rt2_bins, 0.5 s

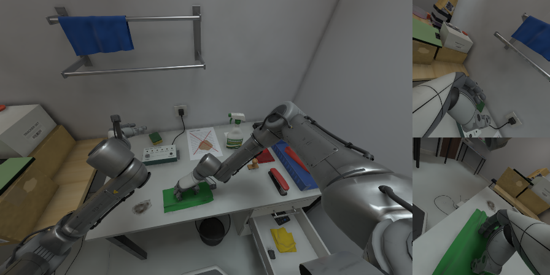R 501 2 747, 0 1 -100, -4 100 1, 58, tips 13 14 134, 25 88 135, 6 87 135, -11 88 132. L 627 153 1107, 78 -51 -37, -46 -86 21, 34, tips 14 -25 135, 25 -76 136, 7 -76 136, -11 -76 132. Base. Head -11 43. Camera 136 -16 1475, 72 -15 -68, -20 -98 0

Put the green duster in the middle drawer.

0 129 128 128 128 128 128 139 129 131 128 128 123 128 128 123 128 128 122 128 128 128 128 128 128 128 169 128 128 128 128 128 128 128 128 128 128 128 128 128 128 128 128 128
